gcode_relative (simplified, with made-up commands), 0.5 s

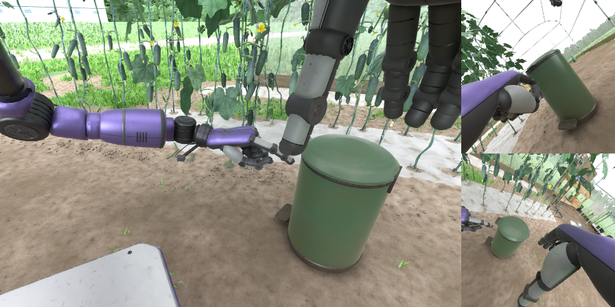R 584 -37 581, 0 0 -100, 100 0 0, 168, tips 26 -19 216, 37 182 218, 7 183 219, -22 184 213, -49 181 180. L 765 363 198, 49 -43 -75, -58 48 -66, 0, tips 57 -137 166, 51 -192 213, 9 -70 112, -17 -66 103, -38 -66 96. Camera 318 -197 688, 41 76 -51, 88 -48 0

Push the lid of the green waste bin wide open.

T1 G91 G1 X-0.1 Y0.0 Z0.0
T2 G91 G1 X11.0 Y-23.4 Z60.6 A-1.5 B-3.5 C-1.0 S0.0
